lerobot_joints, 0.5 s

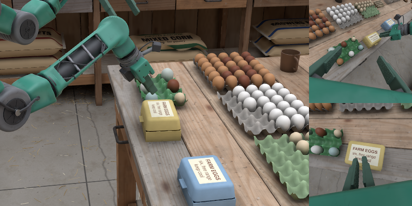R joints -40 -3 31 80 141 92 -7, 483 114 127, 51 18 -84, 34 -94 0, 11. L joints 44 -3 47 79 163 162 -135, 439 412 287, 42 -60 -68, -77 -63 8, 104. Torso joints 399. Camera 200 -1258 747, 18 89 -42, 98 -19 2
{"right_j1.pos": -40.4, "right_j2.pos": -2.9, "right_j3.pos": 31.3, "right_j4.pos": 80.2, "right_j5.pos": 141.0, "right_j6.pos": 92.5, "right_j7.pos": -7.4, "right_grip.pos": 10, "left_j1.pos": 43.6, "left_j2.pos": -3.3, "left_j3.pos": 47.2, "left_j4.pos": 78.9, "left_j5.pos": 162.6, "left_j6.pos": 161.8, "left_j7.pos": -135.3, "left_grip.pos": 100, "t1.pos": 399.3}

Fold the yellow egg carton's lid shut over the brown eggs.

{"right_j1.pos": -43.3, "right_j2.pos": -12.7, "right_j3.pos": 40.5, "right_j4.pos": 92.5, "right_j5.pos": 132.1, "right_j6.pos": 109.3, "right_j7.pos": -15.0, "right_grip.pos": 70, "left_j1.pos": 43.6, "left_j2.pos": -3.2, "left_j3.pos": 47.1, "left_j4.pos": 78.9, "left_j5.pos": 162.7, "left_j6.pos": 161.7, "left_j7.pos": -135.2, "left_grip.pos": 100, "t1.pos": 399.3}
